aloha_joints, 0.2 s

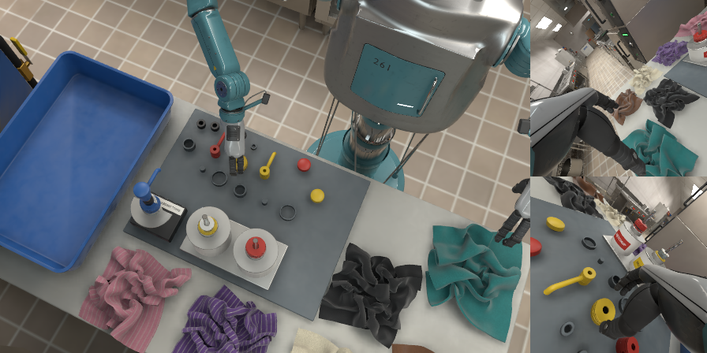R joints 66 78 -97 121 38 -35 47, 396 -305 960, 1 0 -100, 93 37 1, 62, tips 15 9 124, 24 85 125, 6 85 125. L joints 85 80 -54 134 79 -89 52, 380 318 1244, 0 0 -100, -100 0 0, 96, tips 15 12 123, 21 -106 124, 4 -106 125. Torso joints 424. Base. Camera 868 -6 2198, -34 -16 -93, -43 90 0
[1.484, 1.403, -0.943, 2.343, 1.382, -1.547, 0.904, 1.00, 0.015, 0.012, 0.123, 0.021, -0.106, 0.124, 0.004, -0.106, 0.125, 1.154, 1.354, -1.685, 2.113, 0.655, -0.609, 0.812, 0.64, 0.015, 0.009, 0.124, 0.024, 0.085, 0.125, 0.006, 0.085, 0.125, 0.424, 0.000, 0.000, 0.000]

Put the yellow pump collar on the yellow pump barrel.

[1.484, 1.402, -0.944, 2.343, 1.381, -1.547, 0.904, 1.00, 0.015, 0.012, 0.123, 0.021, -0.106, 0.124, 0.004, -0.106, 0.125, 1.149, 1.361, -1.691, 2.106, 0.663, -0.586, 0.790, 0.64, 0.015, 0.009, 0.125, 0.023, 0.085, 0.126, 0.006, 0.085, 0.126, 0.424, 0.000, 0.000, 0.000]
